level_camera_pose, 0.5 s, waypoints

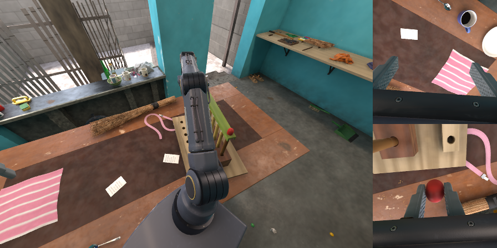R 5 556 734, 0 100 0, -97 0 -26, 27. L -449 312 67, 0 100 0, -66 0 -75, 110. Base. Head -49 50. Camera 830, 0 77 64, 100 0 0
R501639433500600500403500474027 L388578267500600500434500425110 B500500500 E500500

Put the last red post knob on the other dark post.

R521615428500600500403500474000 L388578266500600500434500424110
